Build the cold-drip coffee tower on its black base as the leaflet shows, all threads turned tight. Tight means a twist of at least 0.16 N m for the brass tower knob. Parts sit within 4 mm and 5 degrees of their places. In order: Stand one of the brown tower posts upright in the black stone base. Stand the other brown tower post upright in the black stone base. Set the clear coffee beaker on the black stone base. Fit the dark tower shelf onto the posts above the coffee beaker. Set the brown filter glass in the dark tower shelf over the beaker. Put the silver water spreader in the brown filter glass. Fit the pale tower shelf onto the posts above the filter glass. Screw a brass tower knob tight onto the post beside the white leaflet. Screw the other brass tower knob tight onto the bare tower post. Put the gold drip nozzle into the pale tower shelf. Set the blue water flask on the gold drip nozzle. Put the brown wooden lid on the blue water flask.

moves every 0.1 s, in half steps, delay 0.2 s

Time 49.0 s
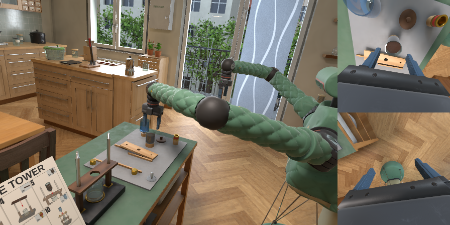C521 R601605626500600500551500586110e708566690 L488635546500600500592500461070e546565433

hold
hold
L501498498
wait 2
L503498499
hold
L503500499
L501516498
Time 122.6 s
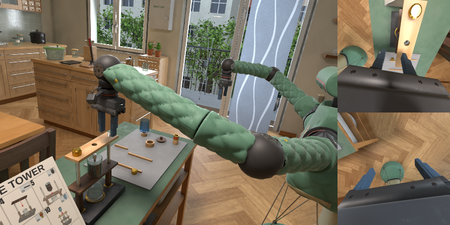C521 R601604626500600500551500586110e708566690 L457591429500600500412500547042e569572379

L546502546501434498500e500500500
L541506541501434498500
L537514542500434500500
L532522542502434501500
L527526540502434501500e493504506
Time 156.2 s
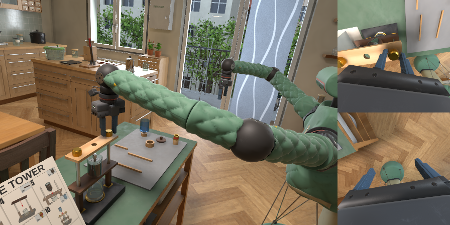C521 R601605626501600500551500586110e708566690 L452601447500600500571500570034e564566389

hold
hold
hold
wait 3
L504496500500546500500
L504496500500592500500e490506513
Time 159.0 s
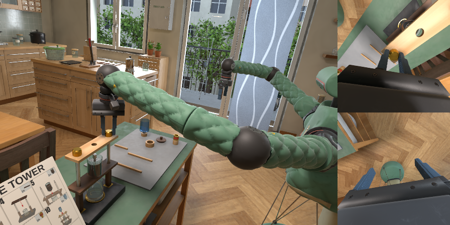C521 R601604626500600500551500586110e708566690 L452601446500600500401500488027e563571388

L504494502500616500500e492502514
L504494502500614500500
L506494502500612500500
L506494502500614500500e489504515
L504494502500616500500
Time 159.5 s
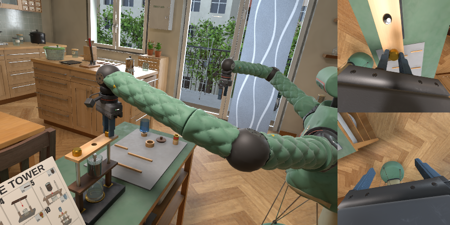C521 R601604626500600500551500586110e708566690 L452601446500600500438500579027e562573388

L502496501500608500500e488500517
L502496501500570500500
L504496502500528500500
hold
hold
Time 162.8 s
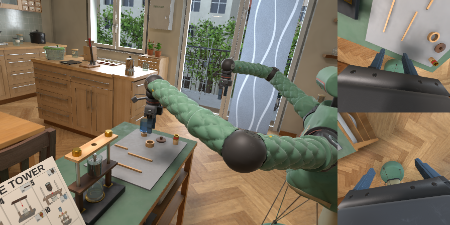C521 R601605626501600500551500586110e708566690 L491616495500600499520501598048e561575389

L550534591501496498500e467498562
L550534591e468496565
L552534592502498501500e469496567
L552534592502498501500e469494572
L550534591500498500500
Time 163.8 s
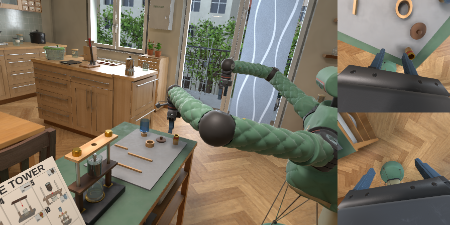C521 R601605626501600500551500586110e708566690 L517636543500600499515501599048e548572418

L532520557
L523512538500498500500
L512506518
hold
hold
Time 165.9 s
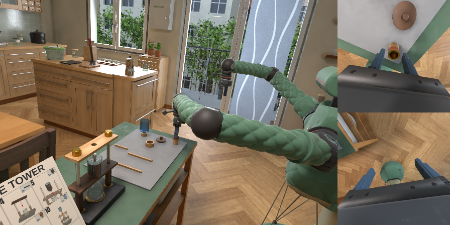C521 R601605626500600500551500586110e708566690 L525652558500600500514500599048e543575435

hold
hold
L503498499500500500471
hold
hold
L500496500
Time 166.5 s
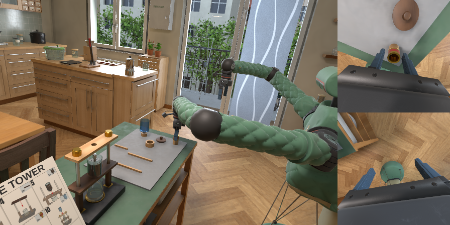C521 R601605626500600500551500586110e708566690 L525655558500600499514501599048e543577435

hold
hold
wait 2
L503474499
L503450499
L502430496e506476502
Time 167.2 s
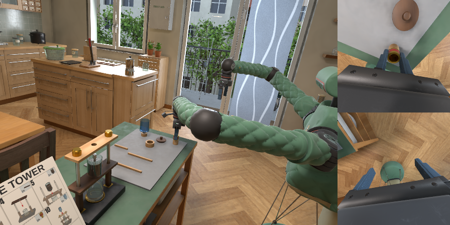C521 R601605626500600500551500586110e708566690 L525655558500600499514501599031e543577435

L497422486e508472497
L483420458e513476471
L469432426e515492443
L457444406e517504429
L456448399e520504428
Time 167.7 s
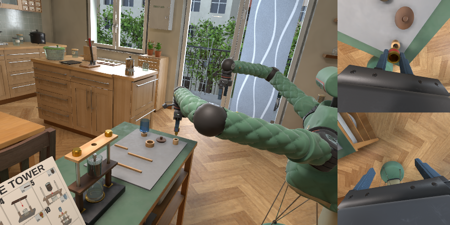C521 R601605626500600500551500586110e708566690 L524639555500600499514501599031e545570431

L459452402e522502433
L458452404e522506438
L458452404e522506442
L456452403e522510444
L457450401e523508447
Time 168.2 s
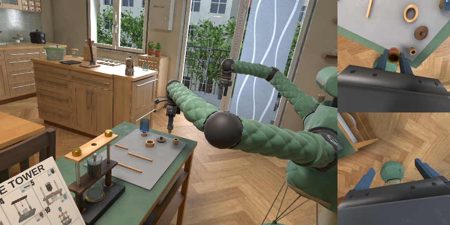C521 R601605626500600500551500586110e708566690 L513626530500600500514500599031e552570410

L457452401e522508453
L458450404e522504457
L457452406e521506461
L459450407e519506467
L458450404e518508468
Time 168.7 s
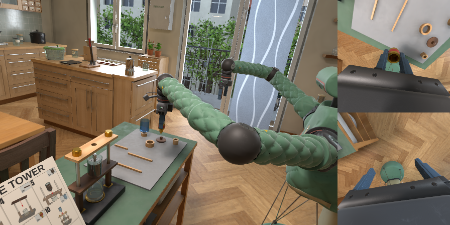C521 R601605626500600500551500586110e708566690 L501615504500600500514500599031e559572393

L459450407e515506474
L458450404e514506478
L459452407e512504481
L458450404e511502485
L459450407e508498491
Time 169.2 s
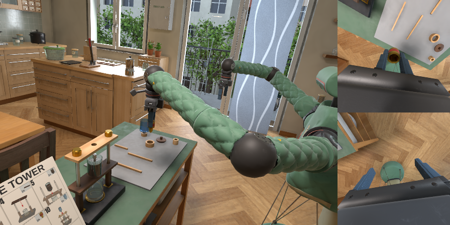C521 R601604626500600500551500586110e708566690 L489603480500600500514500599031e566574382

L457452406e508500492
L451454405e502494501
L444460411e495488511
L433468417e485488524
L424474422e479486534
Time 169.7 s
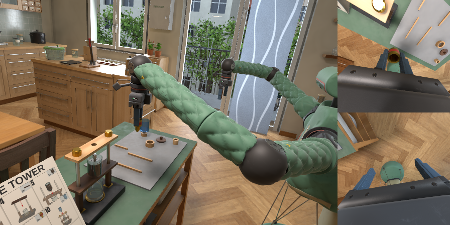C521 R601604626500600500551500586110e708566690 L477591454500600500514500599031e570574377

L415484429e471482548
L413494439e464482559
L418504448e459484565
L429514457
L453522472
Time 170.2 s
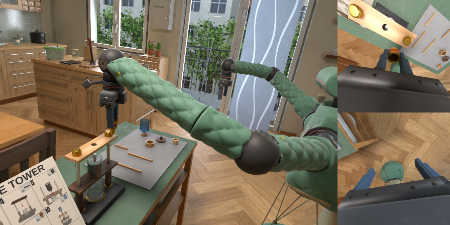C521 R601605626501600500551500586110e708566690 L456587434501600500514500599031e565571384

L475526487
L493516495
hold
hold
hold
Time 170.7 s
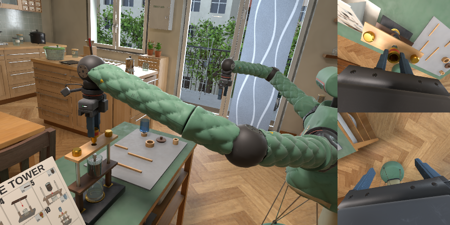C521 R601605626501600500551500586110e708566690 L444593427500600500514500599031e561571390

L503496503
hold
L503496503
L505494504
hold
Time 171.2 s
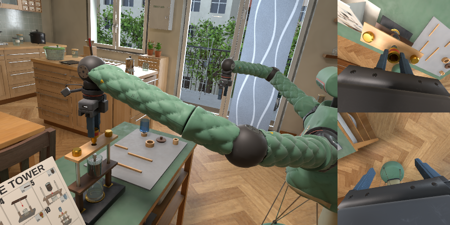C521 R601605626501600500551500586110e708566690 L444593428500600499514500599031e561571390

hold
hold
L502506501
L502516501
L503524499
L503522499
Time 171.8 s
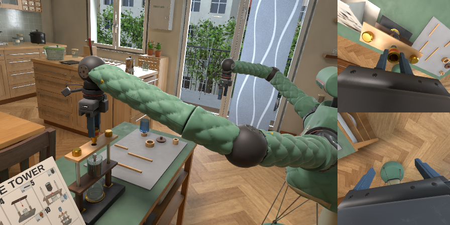C521 R601604626500600500551500586110e708566690 L444593428500600500514500599031e561571390

L504522502
L504520502
L504510502
hold
hold
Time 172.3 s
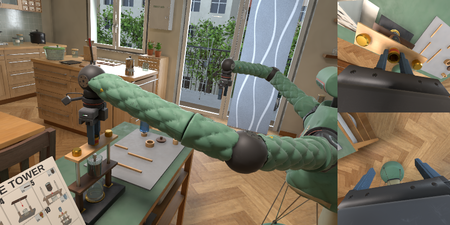C521 R601605626501600500551500586110e708566690 L444601428500600499514501599031e561575388

L504498502500500500515
hold
hold
hold
hold
hold
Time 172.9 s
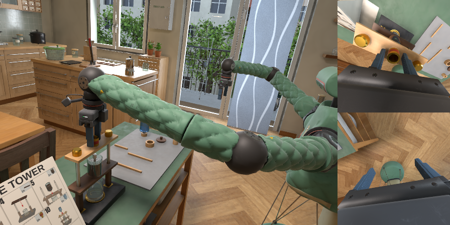C521 R601605626501600500551500586110e708566690 L444601428500600500514500599046e561575388

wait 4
L503494499
hold
hold
hold
L506470507e490482524
L507444518
L514426549500498500500
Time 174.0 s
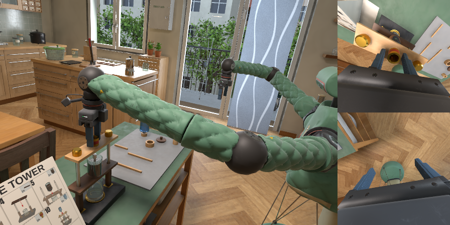C521 R601605626501600500551500586110e708566690 L444601428500600500514500599046e561575388

L519430578500496500530
L523446599500496500500e480472552
L526464609500494500500e480476552
L528486614500494500500e479486550
L527500611500494500500e477494549
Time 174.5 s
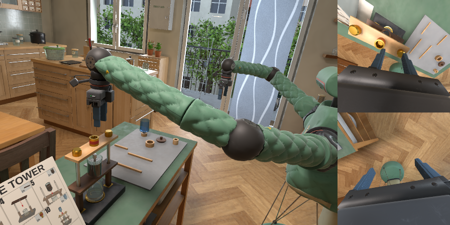C521 R601605626500600500551500586110e708566690 L447587442500600500512500599055e560568395

L527516611500494500500e475500548
L526528613e475504548
L526536607502496501500e474510546
L526538609502494501500e474508552
L526540607501494498500e477506555
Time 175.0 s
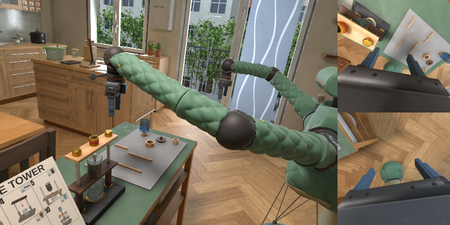C521 R601605626501600500551500586110e708566690 L454589471500600499506501600076e556565403

L526538607500494500500e475506559
L527540609500494500500e473508564
L526540609502494501500e471510568
L526538609e475508570
L526540607500496500500e474510576
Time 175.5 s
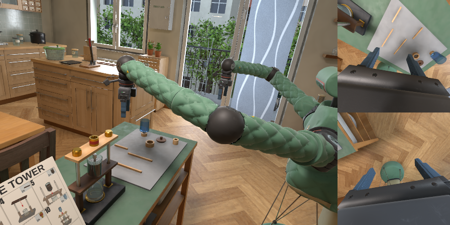C521 R601605626501600500551500586110e708566690 L460600499500600499501501600076e551566414

L526538607500494500500e474510580
L526540607500494500500e473516584
L525538604502494501500e476516583
L524538606502494501500e477516590
L524538606e480516594
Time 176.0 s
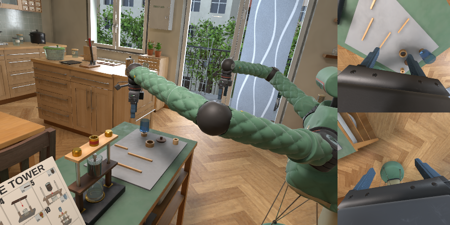C521 R601605626500600500551500586110e708566690 L466611527500600499496501600076e546567429

L524538606500496500500e483518597
L526540607500494500500e486520599
L526540607502494501500e487522601
L524538597502496501500e489526597
L522534592499496502500e494526595
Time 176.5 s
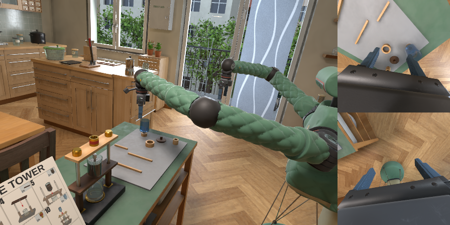C521 R601605626500600500551500586110e708566690 L472622555501600499492501600076e543570449

L518524571499496502500e496522581
L513516547e498520560
L507504520502498501500
L502500505
hold
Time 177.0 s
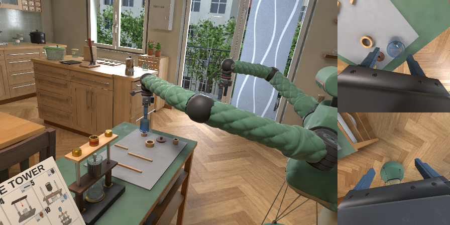C521 R601605626500600500551500586110e708566690 L476631576500600499488501599076e542573466

hold
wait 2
L502498496
L501498494
hold
hold
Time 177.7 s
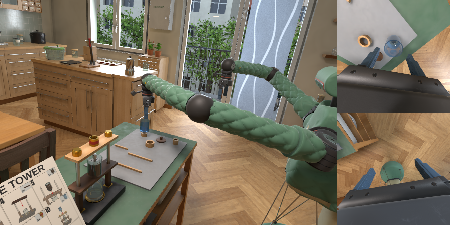C521 R601605626500600500551500586110e708566690 L476631577500600500488500599076e542573467

hold
L501518498
L501540498
L499554497e494534519
L499552497e494532519
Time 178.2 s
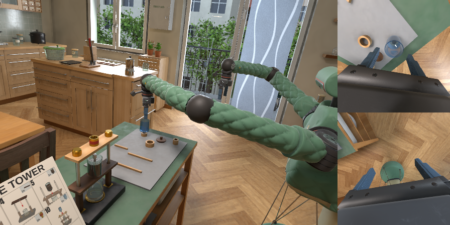C521 R601605626500600500551500586110e708566690 L476633576500600500488500599076e541574467

L501546498e494534519
L503538497e494532519
L503520497e496524520
L503502499e498514519
hold
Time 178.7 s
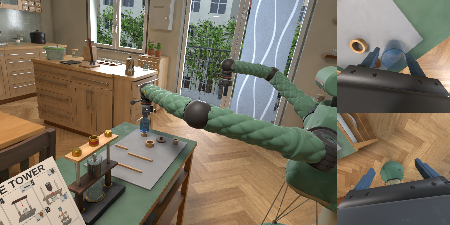C521 R601605626500600500551500586110e708566690 L476646576500600499488500599076e540580466

L501496498500500500471
L501498498
hold
hold
hold
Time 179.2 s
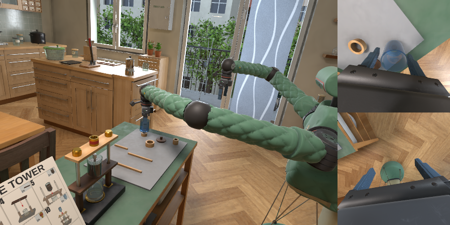C521 R601605626500600500551500586110e708566690 L476647576500600500488500599064e540580467

hold
L501476498500500500490
L502452496
L502426490e505480513
L499418476e507472503
L491420449e506474481
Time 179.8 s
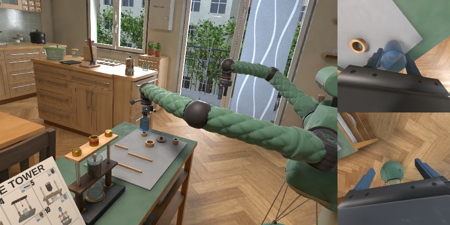C521 R601605626500600500551500586110e708566690 L476643576500600500488500599059e540578466

L486434420e504486456
L481442401e503492442
L480446398e505492441
L480446398e506492444
L481446401e507494449
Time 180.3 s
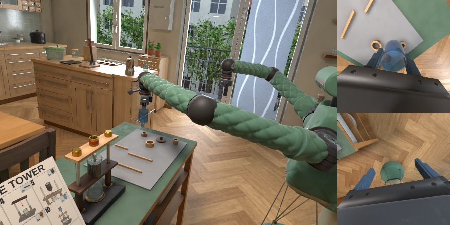C521 R601605626500600500551500586110e708566690 L473625561500600500488500599059e542570454

L482446399e507498449
L481446401e509494454
L480444398e511494455
L481444401e511494459
L481446401e510498461
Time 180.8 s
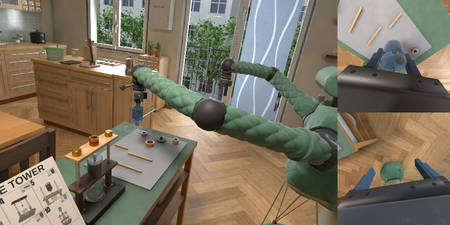C521 R601605626500600500551500586110e708566690 L468612535500600500488500599059e545567435

L481444401e511496463
L481446401e511496468
L482444399e513494469
L483446402e511496474
L481444401e509494480
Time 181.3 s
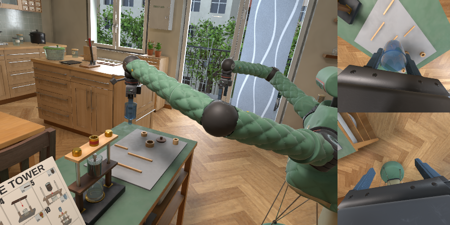C521 R601605626500600500551500586110e708566690 L462599509500600500488500599059e550564419

L482444403e510494482
L481444401e509494484
L483446402e507494490
L482446403e507492494
L483448402e503494497
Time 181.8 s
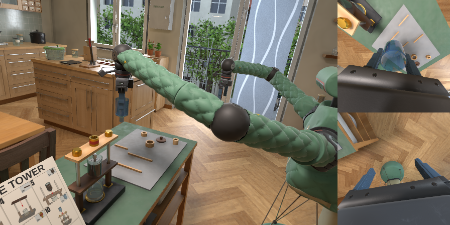C521 R601605626501600500551500586110e708566690 L456585483500600500488500599059e555562409

L483450402e502490501
L483456397e502492501
L482464394e501494503
L481476392e499500502
L481486396e496502505
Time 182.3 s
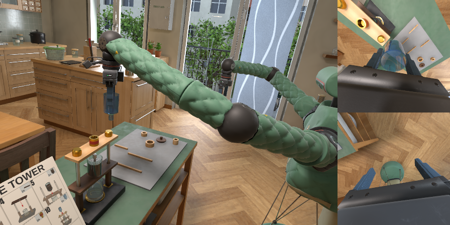C521 R601604626500600500551500586110e708566690 L451574457500600500488500599059e558560403

L483500402e495508502
L488514417e493512501
L491524444
L497526472
L501516494
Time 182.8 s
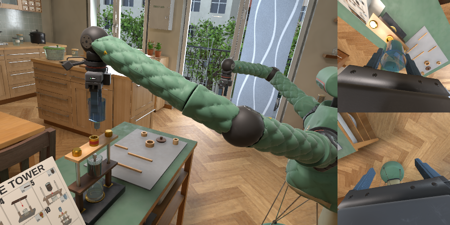C521 R601604626500600500551500586110e708566690 L445573431500600500488500599059e560561399

hold
hold
hold
hold
hold
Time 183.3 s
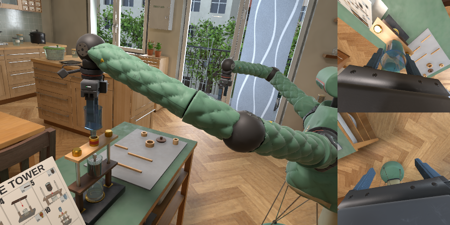C521 R601605626501600500551500586110e708566690 L444577427500600500488500599059e560563396

L506494502
L507494505
hold
hold
hold
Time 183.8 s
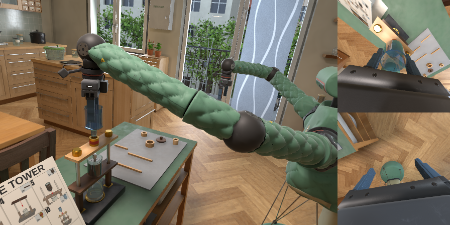C521 R601605626501600500551500586110e708566690 L444577428500600500488500599059e561563396

L504504502
L504512502
L504518502
L504520502
L504520502
L504516502
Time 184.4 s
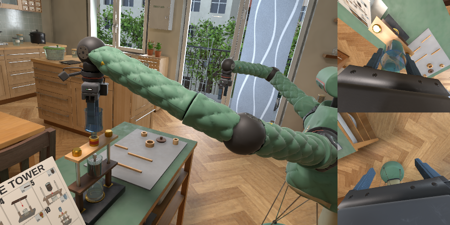C521 R601605626501600500551500586110e708566690 L444580428500600500487500599059e561565395

L504506502
hold
hold
L504498502502500501515
hold
L504498500500500500500
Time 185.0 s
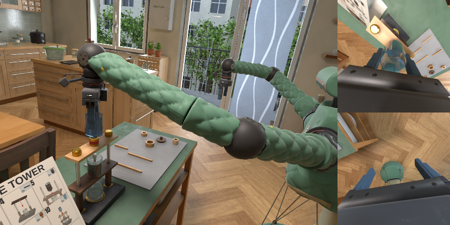C521 R601605626500600500551500586110e708566690 L444584428500600500488500599059e561567394

hold
hold
L504494502
hold
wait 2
L504470502
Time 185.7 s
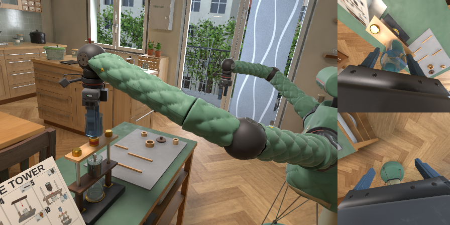C521 R601605626500600500551500586110e708566690 L444584428500600500488500599074e561567393

L505442504e486470542
L511418520e490458550
L521414537
L533448566
L539496586500500500460
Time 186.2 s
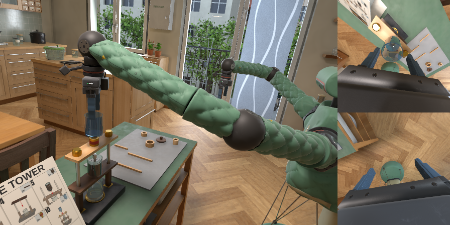C521 R601604626501600500551500586110e708566690 L445572430500600500488500599074e561562397

L541534592500500500460e494516498
L543548592500500500460e494516498
L545552593500500500463e494518499
L545550593e489520506
L543550592e486518513
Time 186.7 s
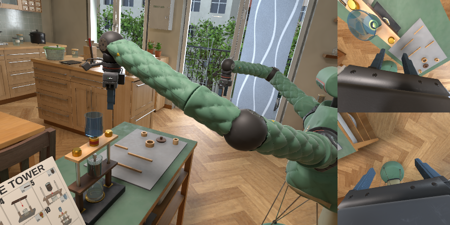C521 R600605625501600500551500586110e708566690 L455576452499600499488500599036e561562396

L543552592e483518519
L543554594e482516523
L541552592e480514526
L543552592e479512530
L544550590e480510533
